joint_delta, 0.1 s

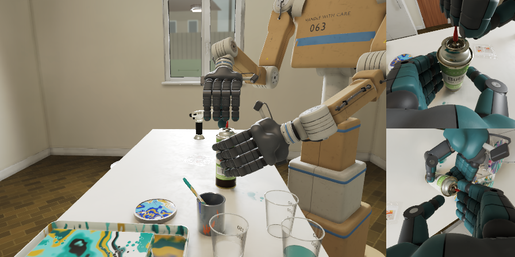R joints 25 -1 91 20 -83 -29, 629 -82 213, 44 39 -81, 62 52 59, 30, tips 0 -29 180, 43 27 184, 14 27 184, -14 27 184, -43 27 184. L joints 36 2 37 73 -56 -5, 647 -27 104, 33 -82 -47, -93 -37 0, 59, tips 0 52 180, 43 -32 183, 14 -33 183, -14 -32 183, -43 -32 183. Torso joints 643. Camera 1227 492 365, -62 -75 -22, -77 64 -1

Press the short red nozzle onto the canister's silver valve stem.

R500500499497500500499t500500500i500500500m500497499r500500500l500500500 L499500501501500499485t500484498i500508498m500508498r500508498l500508498
